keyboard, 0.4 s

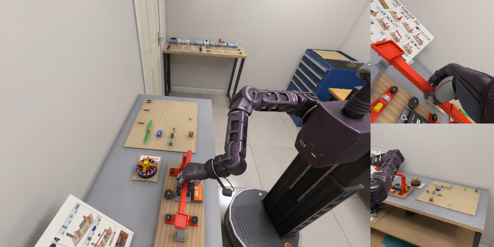R 23 575 312, -30 95 2, -95 -30 6, 12, tips 13 26 105, 20 51 105, 5 50 105, -9 36 47, -18 35 43. Base. Camera 1614, 3 66 75, 100 -4 0

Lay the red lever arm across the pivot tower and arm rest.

> a1 f1 w1 x12
